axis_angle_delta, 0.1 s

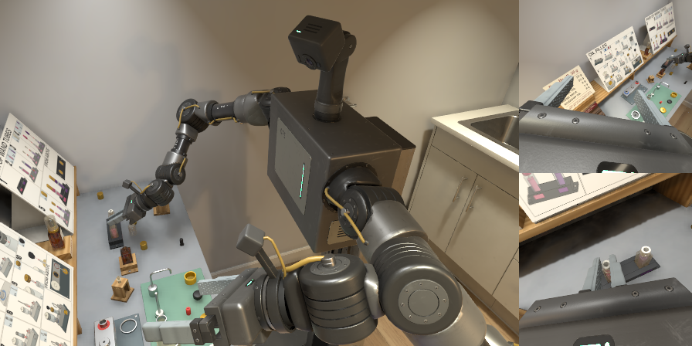R 629 -379 97, 84 -15 -53, -18 -98 0, 15. L 452 410 558, 77 -49 -42, -63 -69 -36, 110. Base. Camera 464 736 978, -27 -79 -55, -95 30 3

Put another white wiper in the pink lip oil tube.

right position: 0.0 0.0 -0.5; rotation: 0.31 0.95 -0.05 0.1; gripper: 0.0
left position: 0.1 0.0 0.0
base: 0.0 0.0 0.0
